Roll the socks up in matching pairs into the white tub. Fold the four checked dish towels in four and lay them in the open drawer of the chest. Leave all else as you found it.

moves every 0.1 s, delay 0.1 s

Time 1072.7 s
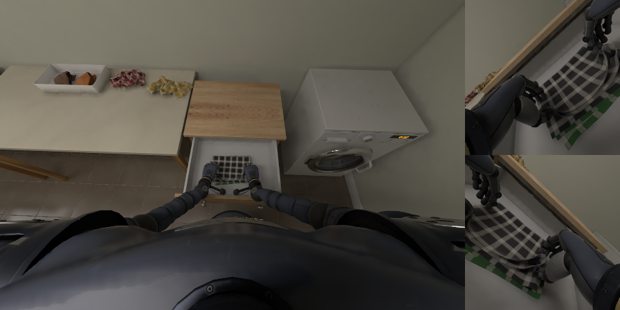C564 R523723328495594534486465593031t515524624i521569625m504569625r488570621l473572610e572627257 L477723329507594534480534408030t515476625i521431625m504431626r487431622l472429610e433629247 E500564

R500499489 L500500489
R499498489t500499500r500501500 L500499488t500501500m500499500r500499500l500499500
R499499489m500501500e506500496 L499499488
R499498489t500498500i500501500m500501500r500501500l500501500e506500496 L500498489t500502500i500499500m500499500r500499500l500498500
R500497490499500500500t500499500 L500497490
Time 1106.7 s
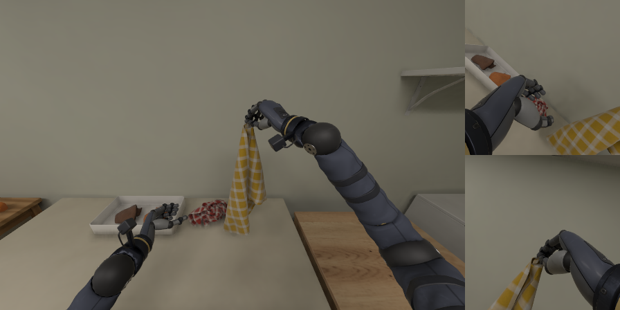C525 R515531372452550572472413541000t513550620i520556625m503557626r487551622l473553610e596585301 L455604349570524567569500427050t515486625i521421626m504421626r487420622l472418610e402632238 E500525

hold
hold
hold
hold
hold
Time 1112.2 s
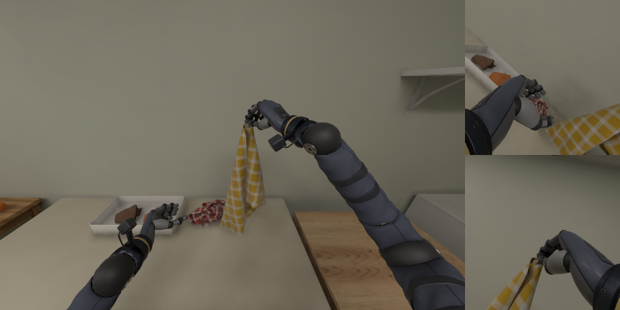C525 R515531372452550572472413541000t513550620i520556625m503557626r487551622l473553610e596585301 L455604349570524567569500427050t515486625i521421626m504421626r487420622l472418610e402632238 E500525

hold
hold
hold
hold
hold
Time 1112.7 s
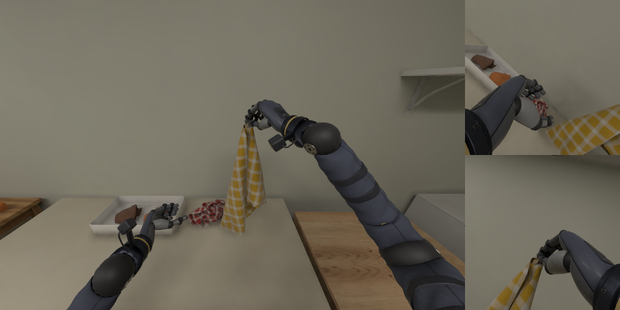C525 R515531372452550572472413541000t513550620i520556625m503557626r487551622l473553610e596585301 L455604349570524567569500427050t515486625i521421626m504421626r487420622l472418610e402632238 E500525

hold
hold
hold
hold
hold
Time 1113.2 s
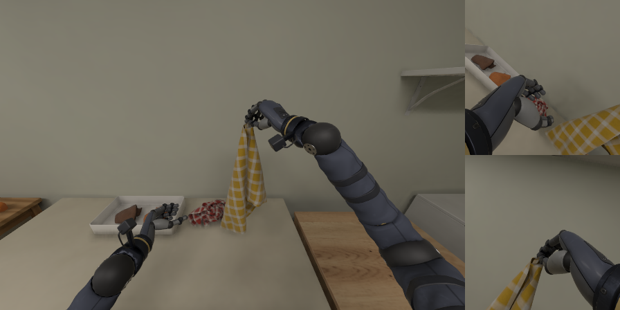C525 R515531372452550572472413541000t513550620i520556625m503557626r487551622l473553610e596585301 L455604349570524567569500427050t515486625i521421626m504421626r487420622l472418610e402632238 E500525

hold
hold
hold
hold
hold
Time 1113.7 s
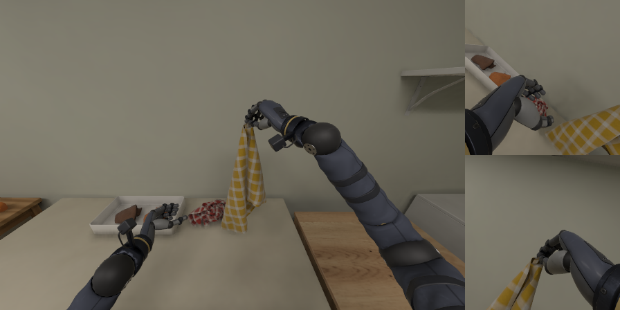C525 R515531372452550572472413541000t513550620i520556625m503557626r487551622l473553610e596585301 L455604349570524567569500427050t515486625i521421626m504421626r487420622l472418610e402632238 E500525

hold
hold
hold
hold
hold
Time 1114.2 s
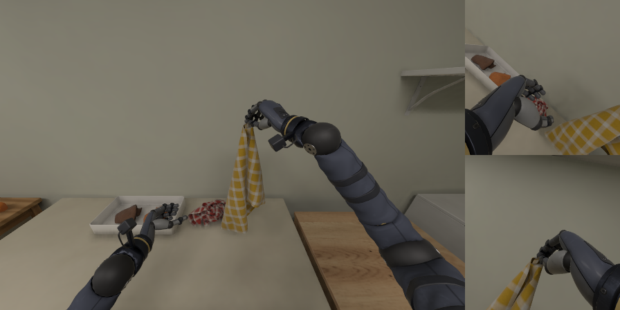C525 R515531372452550572472413541000t513550620i520556625m503557626r487551622l473553610e596585301 L455604349570524567569500427050t515486625i521421626m504421626r487420622l472418610e402632238 E500525

hold
hold
R501500500499502503500
R501499499497504505500
R500499499496505506500
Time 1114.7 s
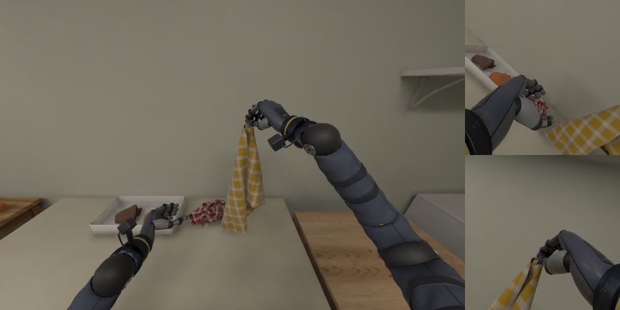C525 R515531372452550573477413544000t513550620i520556625m503557626r487551622l473553610e594586301 L455604349570524567569500427050t515486625i521421626m504421626r487420622l472418610e402632238 E500525

R501498499497505507500
R502498499497505507500
R502498499497505507500
R502498499496506507500
R501498498496506508500
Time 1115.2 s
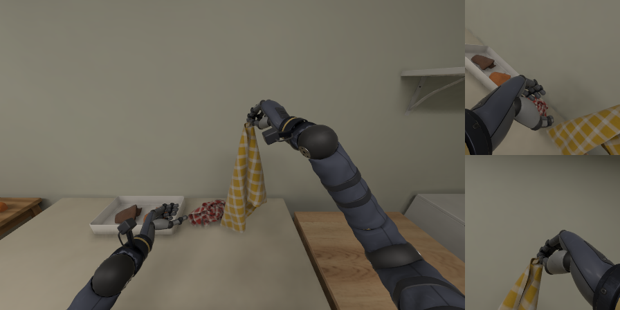C525 R516530372453548574491414550000t513550620i520556625m503557626r487551622l473553610e590589302 L455604349570524567569500427050t515486625i521421626m504421626r487420622l472418610e402632238 E500525

R501498498496507508500
R501498499495507509500
R501498499495507510500
R502498499495508510500
R502498498494508510500e486499505
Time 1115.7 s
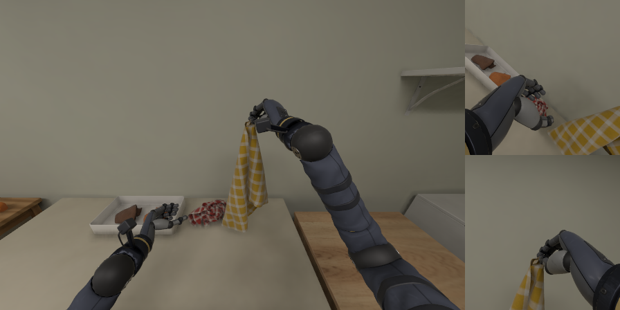C525 R517529371454547575512419558000t513550620i520556625m503557626r487551622l473553610e582592304 L455604349570524567569500427050t515486625i521421626m504421626r487420622l472418610e402632238 E500525

R502497498494508510500
R502497499494509511500
R502497499494509512500
R501497498494509512500e488492505
R502497498494510511500e496485506
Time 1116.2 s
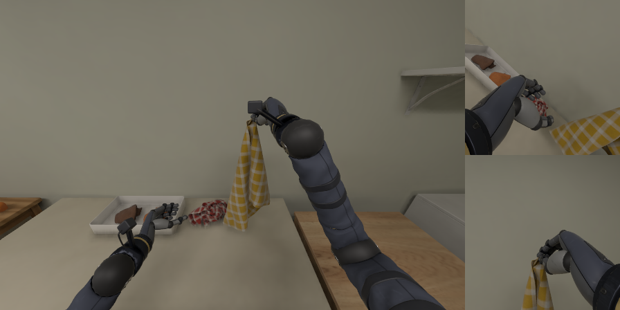C525 R518528370456546577537432563000t513550620i520556625m503557626r487551622l473553610e573591307 L455604349570524567569500427050t515486625i521421626m504421626r487420622l472418610e402632238 E500525

R503497498494510512500e498484506
R503497498494509513500e499485505
R502497499494509512500e498484505
R502498499495509512500e497483505
R502498498495508512500e499484504
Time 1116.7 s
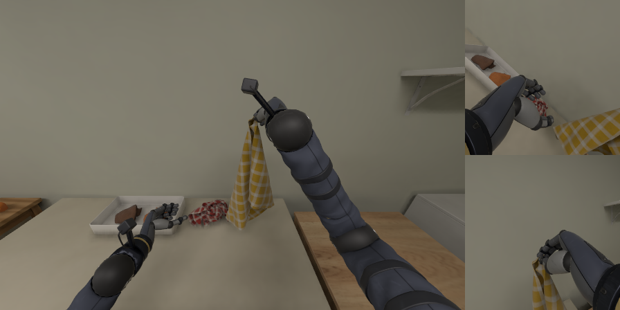C525 R519526370459545579562450560000t513550620i520556625m503557626r487551622l473553610e571584310 L455604349570524567569500427050t515486625i521421626m504421626r487420622l472418610e402632238 E500525

R502497498495508511500e498482504
R502497499495508511500e498482504
R502498499495508511500e500484503
R502497499496507510500e501484502
R501498498496506509500e499483502
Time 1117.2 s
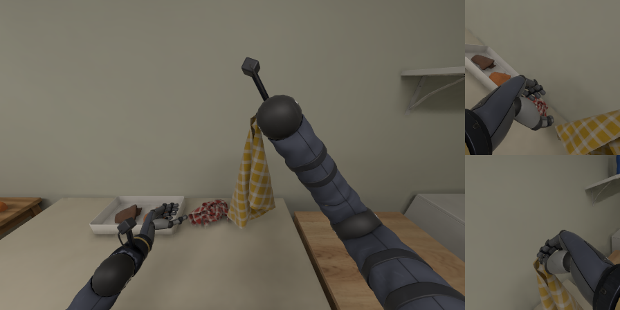C525 R521525369462544581579470553000t514550620i520557625m503557626r487551622l473553610e571575312 L455604349570524567569500427050t515486625i521421626m504421626r487420622l472418610e402632238 E500525

R502498498496506509500e499484502
R502498499496506509500e502483501
R502498499496506508500e501484501
R501498499497505507500e502484500 Le500500500
R500498499497505507500e507480499 Le500499498
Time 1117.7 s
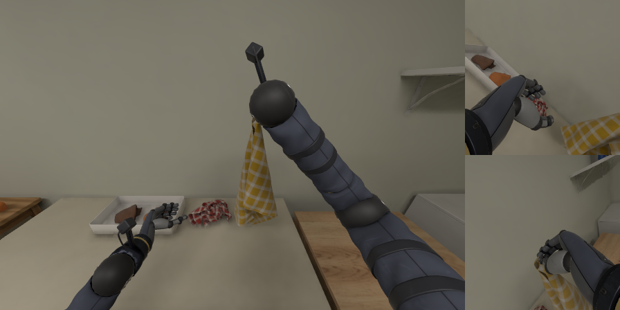C525 R521524369464544582588487545000t514550620i520557625m503556626r487551622l473553610e571565312 L455603349570524567569500427050t515486625i521421626m504421626r487420622l472418610e402631239 E500525

R501497499497505507500e513472497
R501499498497504506500e516471495
R502498499497504506500e515471494
R502499500
hold
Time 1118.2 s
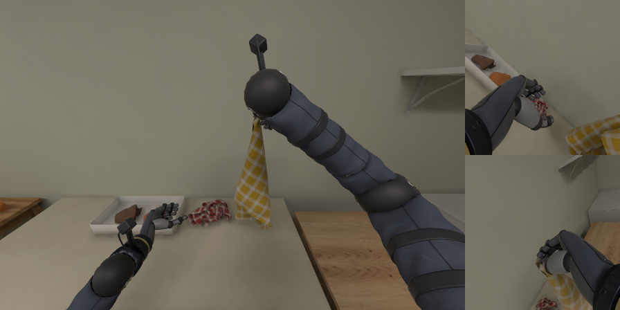C525 R522523368466543583593500538000t514550620i520557625m503556626r487551622l473553610e578551310 L455604349570524567569500427050t515486625i521421626m504421626r487420622l472418610e402632238 E500525

hold
hold
hold
hold
hold
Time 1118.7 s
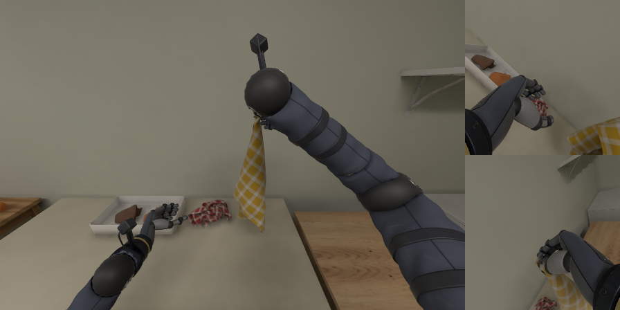C525 R522524368466544583592500538000t514550620i520557625m503556626r487551622l473553610e578552310 L455604349570524567569500427050t515486625i521421626m504421626r487420622l472418610e402632238 E500525

hold
hold
hold
hold
hold
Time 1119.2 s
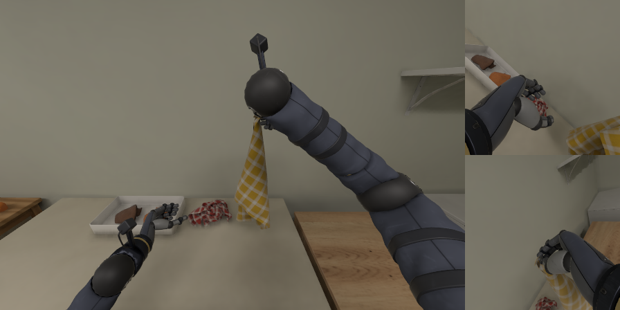C525 R522524368466544583592500538000t514550620i520557625m503556626r487551622l473553610e578552310 L455604349570524567569500427050t515486625i521421626m504421626r487420622l472418610e402632238 E500525

hold
hold
hold
hold
hold
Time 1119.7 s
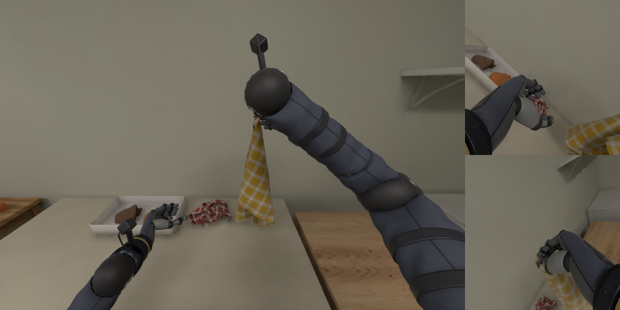C525 R522524368466544583592500538000t514550620i520557625m503556626r487551622l473553610e578552310 L455604349570524567569500427050t515486625i521421626m504421626r487420622l472418610e402632238 E500525

hold
hold
hold
hold
hold
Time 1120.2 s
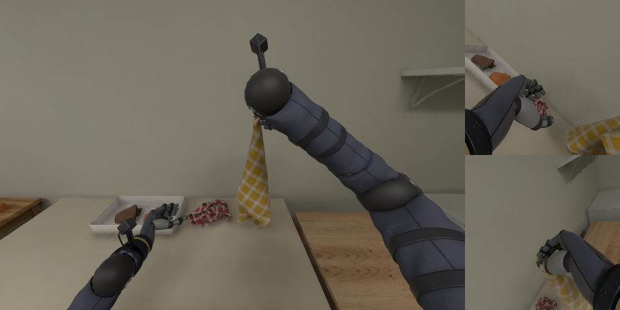C525 R522524368466544583592500538000t514550620i520557625m503556626r487551622l473553610e578552310 L455604349570524567569500427050t515486625i521421626m504421626r487420622l472418610e402632238 E500525

hold
hold
hold
hold
hold
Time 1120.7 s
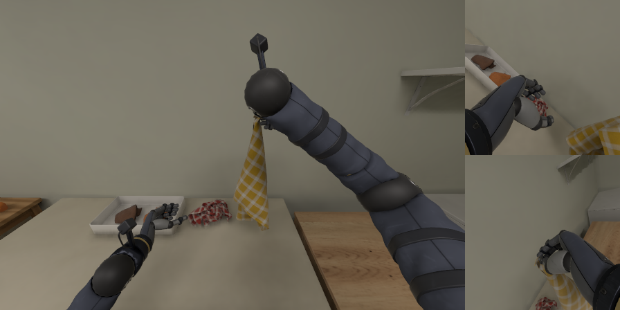C525 R522524368466544583592500538000t514550620i520557625m503556626r487551622l473553610e578552310 L455604349570524567569500427050t515486625i521421626m504421626r487420622l472418610e402632238 E500525

hold
hold
hold
hold
hold
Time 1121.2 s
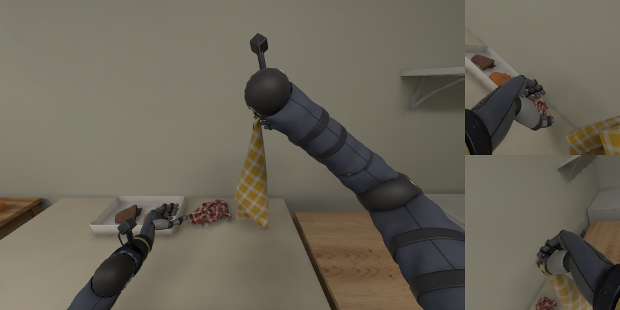C525 R522524368466544583592500538000t514550620i520557625m503556626r487551622l473553610e578552310 L455604349570524567569500427050t515486625i521421626m504421626r487420622l472418610e402632238 E500525

hold
hold
hold
hold
hold
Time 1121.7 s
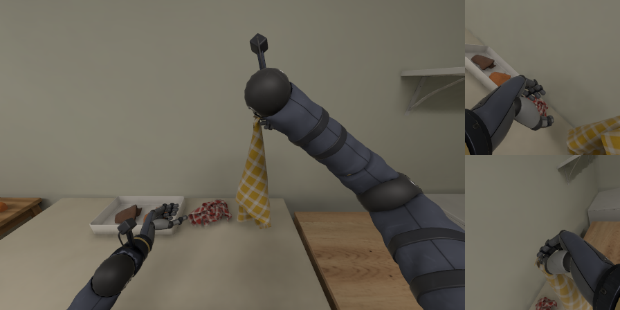C525 R522524368466544583592500538000t514550620i520557625m503556626r487551622l473553610e578552310 L455604349570524567569500427050t515486625i521421626m504421626r487420622l472418610e402632238 E500525

hold
hold
hold
hold
hold
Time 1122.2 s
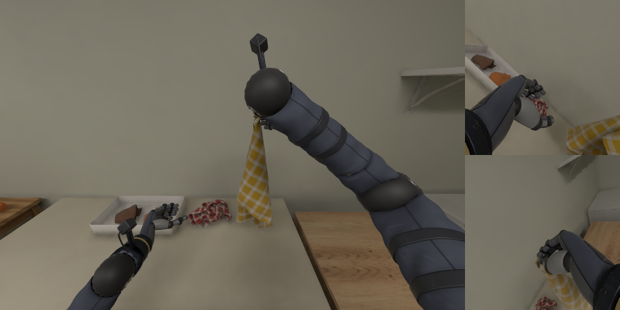C525 R522524368466544583592500538000t514550620i520557625m503556626r487551622l473553610e578552310 L455604349570524567569500427050t515486625i521421626m504421626r487420622l472418610e402632238 E500525

hold
hold
hold
hold
hold
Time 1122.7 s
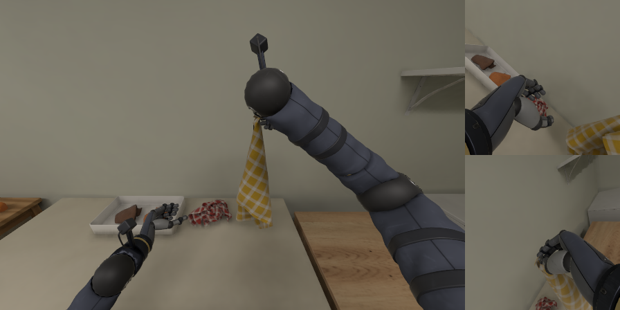C525 R522524368466544583592500538000t514550620i520557625m503556626r487551622l473553610e578552310 L455604349570524567569500427050t515486625i521421626m504421626r487420622l472418610e402632238 E500525

hold
hold
hold
hold
hold
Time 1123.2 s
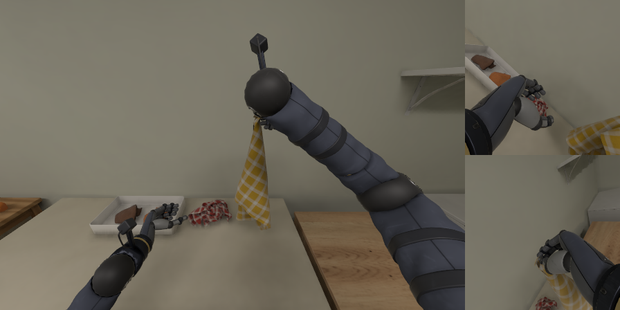C525 R522524368466544583592500538000t514550620i520557625m503556626r487551622l473553610e578552310 L455604349570524567569500427050t515486625i521421626m504421626r487420622l472418610e402632238 E500525

hold
hold
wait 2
R499500499501499498500
R498500499502497495500
R497499500503496494500
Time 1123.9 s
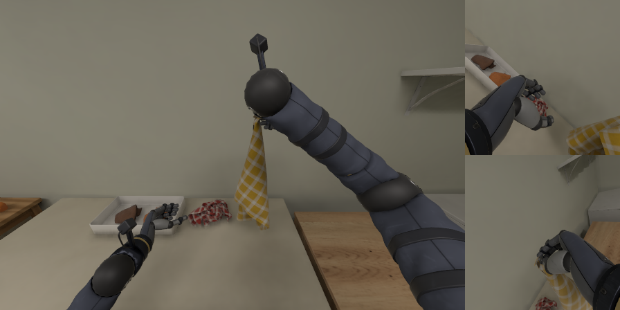C525 R522524368466544583592499539000t514550620i520557625m503556626r487551622l473553610e578552310 L455604349570524567569500427050t515486625i521421626m504421626r487420622l472418610e402632238 E500525

R497499500503495493500e509497497
R497499500503495493500
R496499500503495493500
R496499500503494493500
R496499500503494492500
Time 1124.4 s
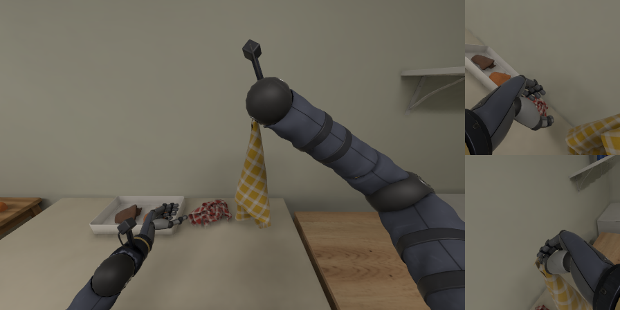C525 R520523368464544582587485546000t514550620i520557625m503556626r487551622l473553610e581551309 L455604349570524567569500427050t515486625i521421626m504421626r487420622l472418610e402632238 E500525

R496499500504494491500
R496499500504494491500
R495499500504493490500
R494499499504492489500
R495499499505492489500
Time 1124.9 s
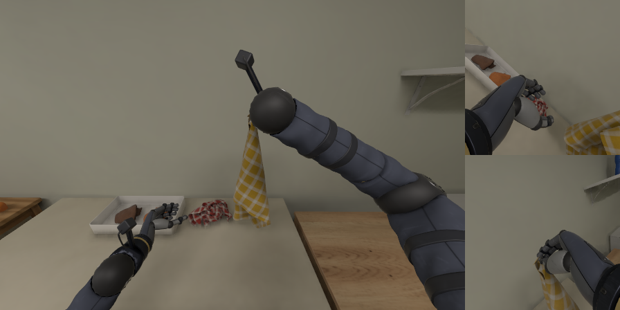C525 R517523368461545581576465555000t513551620i520556625m503557625r487551622l473553610e586551308 L455604349570524567569500427050t515486625i521421626m504421626r487420622l472418610e402632238 E500525

R495499500505492489500
R494499500505492489500e511497495
R494499500505491488500
R494499500505491487500
R494499500505491488500
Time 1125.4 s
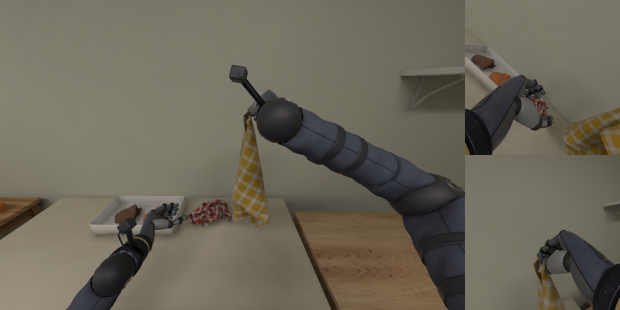C525 R514522368459546579559447561000t513551620i520556625m503557625r487551622l473553610e591550306 L455604349570524567569500427050t515486625i521421626m504421626r487420622l472418610e402632238 E500525

R493499500506491488500
R493499500506491488500
R494498500506491488500
R494498500506492488500
R494499500506492488500m502488494e508496495
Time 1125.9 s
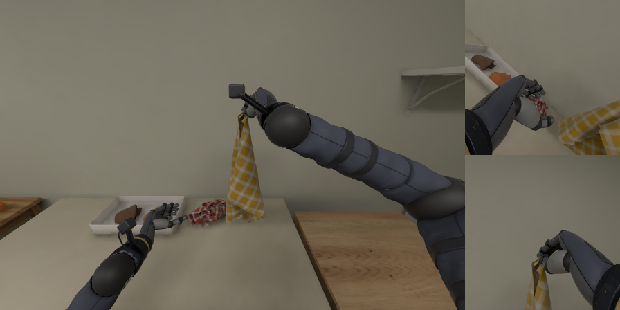C525 R510522369457547577532428562000t513551620i520556625m503557626r487551622l473553610e596550303 L455604349570524567569500427050t515486625i521421626m504421626r487420622l472418610e402632238 E500525

R494499500506492489500e510496494
R494499500506492489500
R494499500505492490500
R495499500505493491500
R496499500505494491500
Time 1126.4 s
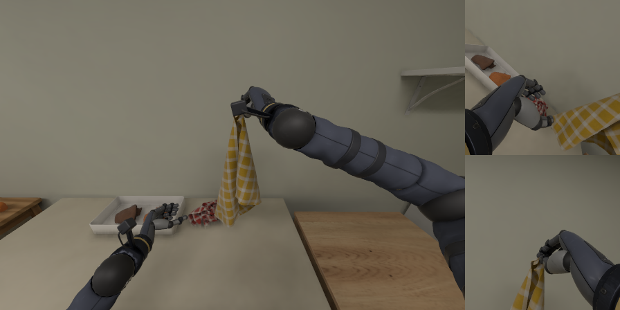C525 R507522369456548576509419557000t513551620i521556625m504557626r487551622l473553610e600549301 L455604349570524567569500427050t515486625i521421626m504421626r487420622l472418610e402632238 E500525

R496499500505494491500
R495498500504494492500
R495499500504494492500
R496499500504495493500
R497500500503495493500
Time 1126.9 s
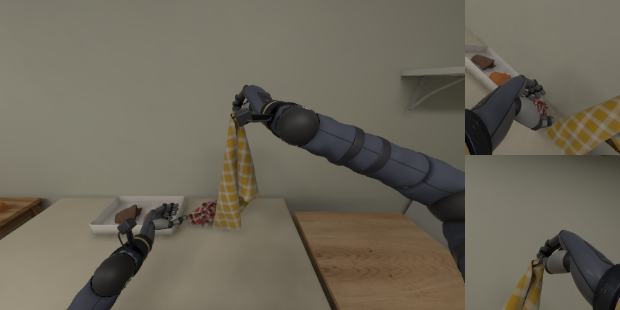C525 R504521369455549575488414549000t513552620i520556625m504558626r487551622l473553610e602547299 L455604349570524567569500427050t515486625i521421626m504421626r487420622l472418610e402632238 E500525

R497499500503495494500
R497499499503495494500
R497500499503496494500
R498499500
R499499500501499499500
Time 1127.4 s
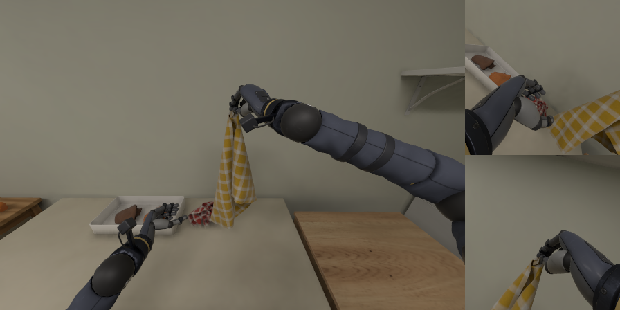C525 R502521369455550574475413543000t513552620i520556625m504558626r487551622l473553610e603546298 L455604349570524567569500427050t515486625i521421626m504421626r487420622l472418610e402632238 E500525

hold
hold
hold
hold
hold
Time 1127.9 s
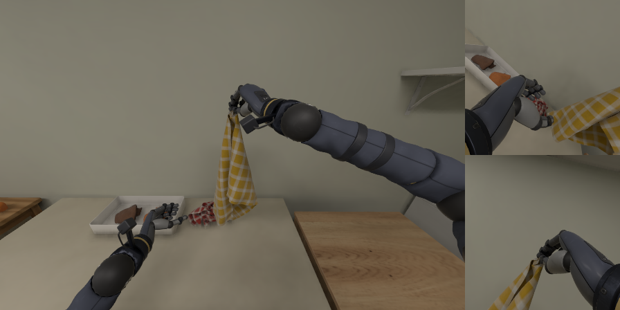C525 R502521369455550574474413542000t513552620i520556625m504558626r487551622l473553610e603545298 L455604349570524567569500427050t515486625i521421626m504421626r487420622l472418610e402632238 E500525

hold
hold
hold
hold
hold
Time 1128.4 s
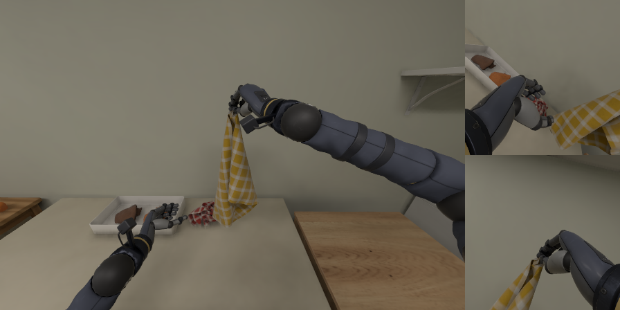C525 R502521369455550574474413542000t513552620i520556625m504558626r487551622l473553610e603545298 L455604349570524567569500427050t515486625i521421626m504421626r487420622l472418610e402632238 E500525

hold
hold
hold
hold
hold
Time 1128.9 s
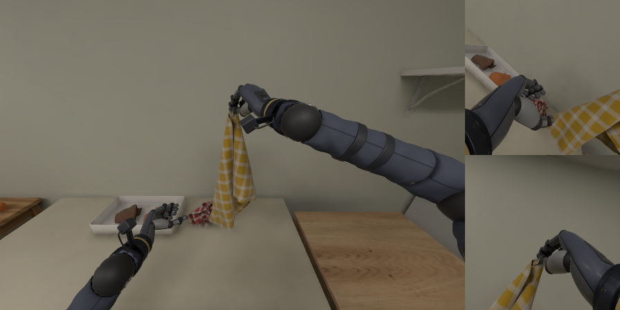C525 R502521369455550574474413542000t513552620i520556625m504558626r487551622l473553610e603545298 L455604349570524567569500427050t515486625i521421626m504421626r487420622l472418610e402632238 E500525

hold
hold
hold
hold
hold
